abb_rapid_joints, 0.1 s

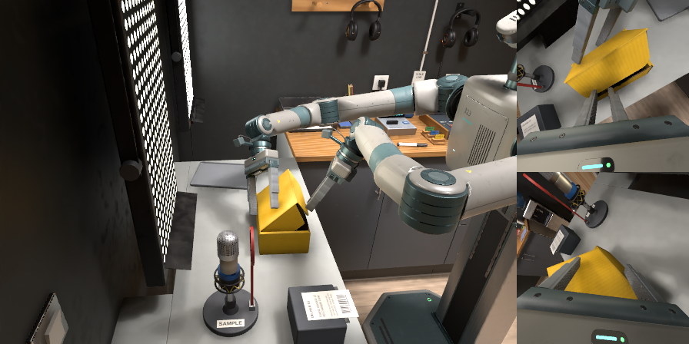R joints 74 22 -69 68 -74 66 9, 746 15 108, 2 73 -69, 47 -61 -64, 107. L joints 92 24 -93 120 -119 90 72, 607 42 134, 50 0 -87, -37 -91 -21, 26. Torso joints 747. Base. Camera 853 892 754, -9 -86 -51, -100 10 1
T_ROB_R: MoveAbsJ [73.7,22.0,-69.2,67.7,-74.2,66.1,8.7], vmax, fine, tool0;
T_ROB_R: g_MoveTo 107.0;
T_ROB_L: MoveAbsJ [92.4,23.5,-93.0,119.6,-119.0,90.4,71.5], vmax, fine, tool0;
T_ROB_L: g_MoveTo 26.0;
Set_torso [746.6];
Set_base [0.0,0.0,0.0];

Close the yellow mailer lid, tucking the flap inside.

T_ROB_R: MoveAbsJ [74.6,22.4,-71.0,70.1,-77.1,66.0,8.5], vmax, fine, tool0;
T_ROB_R: g_MoveTo 106.9;
T_ROB_L: MoveAbsJ [91.3,24.0,-93.7,118.7,-120.4,88.6,69.3], vmax, fine, tool0;
T_ROB_L: g_MoveTo 10.0;
